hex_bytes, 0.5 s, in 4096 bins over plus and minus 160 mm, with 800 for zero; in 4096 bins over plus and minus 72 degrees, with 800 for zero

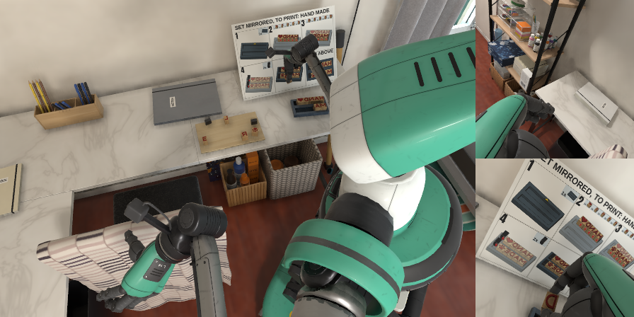R 139 803 931, -4 100 -1, -7 1 100, 9, tips 15 30 124, 15 64 125, 7 45 63, -10 42 56, -22 41 51. L -260 603 189, -72 60 36, 28 -22 93, 96, tips 15 12 123, 21 -106 124, 4 -106 125, -13 -107 122, -28 -104 102. Base. Camera 981, -4 81 58, 100 5 0

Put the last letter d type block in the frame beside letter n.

3D470AC1F80DA3B7DBFFF800800800800800800800800800800800800800800800800800800800800800000800800800800800800800800800800800800800800800800800800
